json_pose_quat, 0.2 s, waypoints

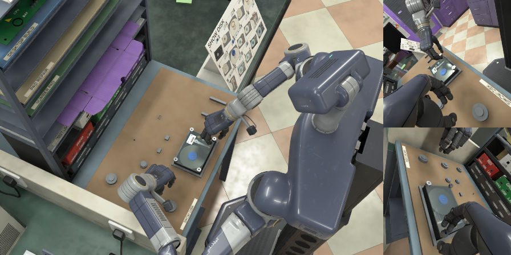R 333 -71 930, 1 -1 -100, 73 69 0, 25, tips 15 26 124, 24 68 125, 6 65 125, -10 40 59, -22 40 55. L 403 202 984, 0 0 -100, 18 98 0, 24, tips 15 -27 124, 24 -66 125, 7 -66 125, -10 -40 66, -21 -39 60. Base. Camera 129 654 2359, 18 -45 -88, -91 -42 3
{"right": {"position": [0.333, -0.071, 0.930], "rotation": [0.005, 0.395, 0.918, -0.005], "gripper": 0.025, "thumb": [0.015, 0.026, 0.124], "index": [0.024, 0.068, 0.125], "middle": [0.006, 0.065, 0.125], "ring": [-0.010, 0.040, 0.059], "little": [-0.022, 0.040, 0.055]}, "left": {"position": [0.403, 0.202, 0.984], "rotation": [0.002, -0.090, -0.996, -0.001], "gripper": 0.024, "thumb": [0.015, -0.027, 0.124], "index": [0.024, -0.066, 0.125], "middle": [0.007, -0.066, 0.125], "ring": [-0.010, -0.040, 0.066], "little": [-0.021, -0.039, 0.060]}, "base": [0.000, 0.000, 0.000]}

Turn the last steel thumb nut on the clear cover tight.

{"right": {"position": [0.333, -0.070, 0.929], "rotation": [0.000, 0.255, 0.967, -0.002], "thumb": [0.015, 0.028, 0.125], "index": [0.023, 0.070, 0.124], "ring": [-0.010, 0.040, 0.062], "little": [-0.021, 0.039, 0.059]}, "left": {"thumb": [0.016, -0.027, 0.124], "middle": [0.006, -0.067, 0.125], "ring": [-0.010, -0.040, 0.065]}}
